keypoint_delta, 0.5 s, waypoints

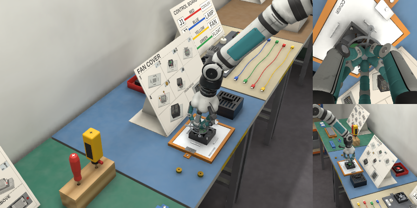R 159 843 1010, -12 99 2, -69 -10 72, 9, tips 0 -13 146, 12 -4 145, 7 10 145, -7 10 145, -12 -4 145. Base. Camera 922, 0 59 80, 100 1 0

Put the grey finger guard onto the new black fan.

R501508512526498505532504485t500513492i484504490m490486489r510486489l518504488 B500500500
